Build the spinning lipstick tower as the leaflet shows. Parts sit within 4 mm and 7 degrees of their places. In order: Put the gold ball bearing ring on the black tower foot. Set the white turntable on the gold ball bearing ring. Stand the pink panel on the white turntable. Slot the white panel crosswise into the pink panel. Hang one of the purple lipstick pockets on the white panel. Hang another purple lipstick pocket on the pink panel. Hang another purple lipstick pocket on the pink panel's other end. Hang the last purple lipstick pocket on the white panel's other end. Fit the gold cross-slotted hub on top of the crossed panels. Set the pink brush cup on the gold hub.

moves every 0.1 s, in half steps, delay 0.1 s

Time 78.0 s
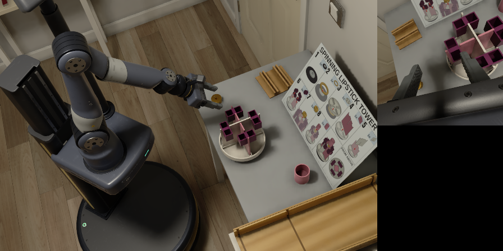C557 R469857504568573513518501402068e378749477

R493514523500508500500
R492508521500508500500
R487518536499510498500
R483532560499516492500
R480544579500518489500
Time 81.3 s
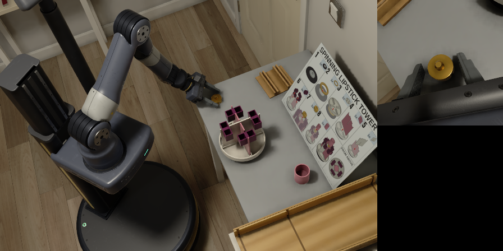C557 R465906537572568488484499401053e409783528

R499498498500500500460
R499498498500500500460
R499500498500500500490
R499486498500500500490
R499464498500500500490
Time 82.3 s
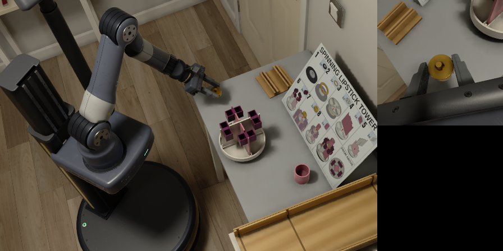C557 R466889534572568486482499402041e402770518

R525418439499514498500
R529428431500514500500
R532432425500514500500
R533438420500516500500
R532446418500516500500
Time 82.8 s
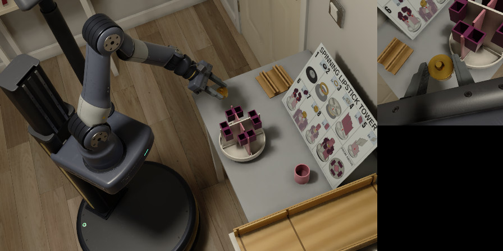C557 R474867515569569476469499405041e395757500

R535452415497512499500
R538460411497510499500
R538474411500510500500
R538490411500508500500
R530510430
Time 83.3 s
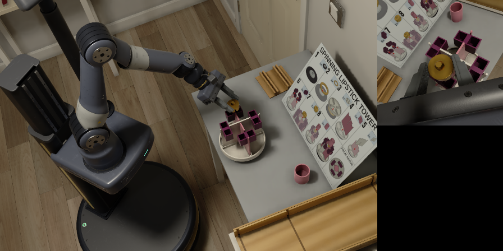C557 R483857494566569469459498409041e393753487

R513534464
R500538489
R499522498
hold
hold
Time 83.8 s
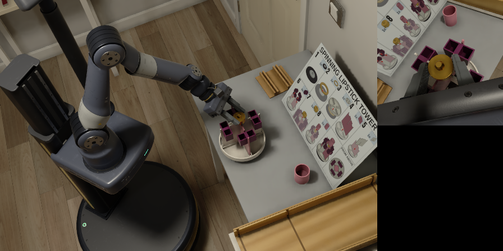C557 R487863485565569468458498409041e399756485

hold
R497514499502502499500
R497526499
R498528501
R497522499
R497514499
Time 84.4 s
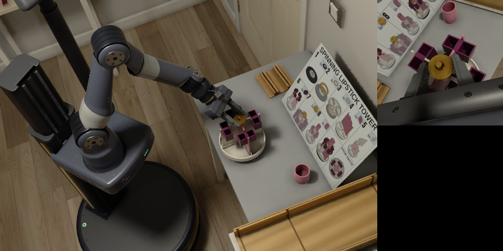C557 R487868485565569468457499410041e403757487

R499506498
hold
hold
R499500498500500500531
hold
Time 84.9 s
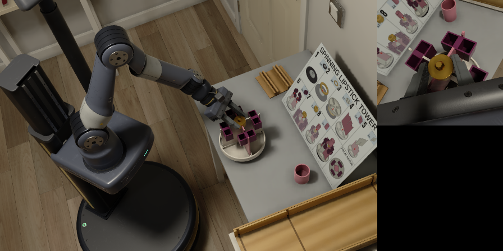C557 R487870485565568468457499410041e404758487

hold
hold
hold
hold
R497494499
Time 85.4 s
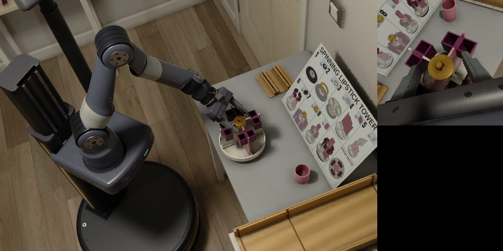C557 R487870485565569468457499410072e405758487

R498474496
R506452489502498499500
R530454463502492499500
R554474435504486500500
R567496425504476500500
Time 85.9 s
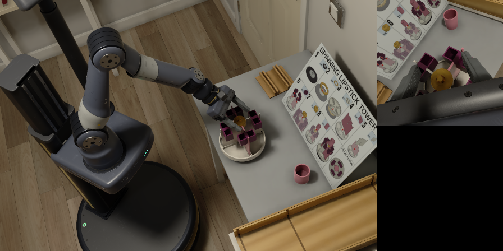C557 R490863482566569470459500409072e400756483

R566512427503468501500
R563520435502464499500
R555520445502464499500
R534518463500474500500
R520508480499484498500
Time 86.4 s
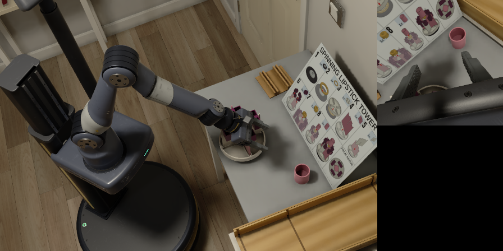C557 R508867463571570494489503401072e410760470

R514502487500490496500
R511504486500492496500
R511508486500492496500
R511508486498490496500
R510508487499490498500
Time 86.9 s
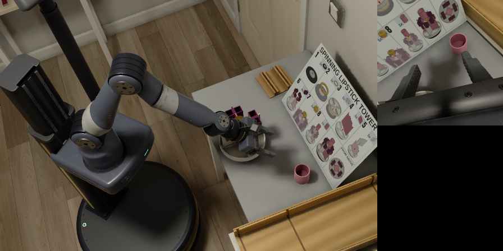C557 R512869459573569501499503400072e414763465

R512510484499488498500
R531520471499480494500
R551538456500470491500
R562552451500468489500
R559558456498474490500
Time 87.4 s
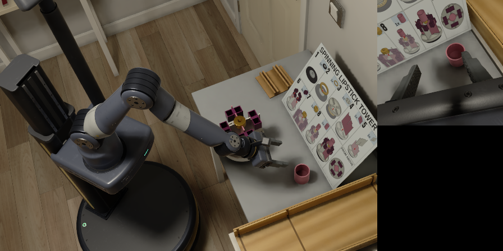C557 R522876451574565515518502402072e423771457

R549556472499484492500
R535550485500492496500
R517530495501496497500
R504510500
hold
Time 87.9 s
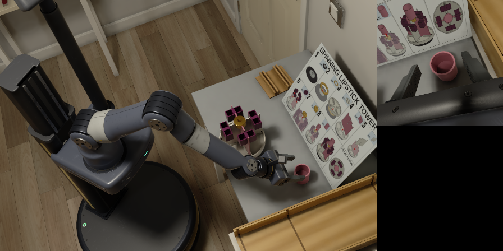C557 R532889446575562524530501405072e435787449

hold
hold
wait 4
R503514503498500501500
R511532506
R517542508
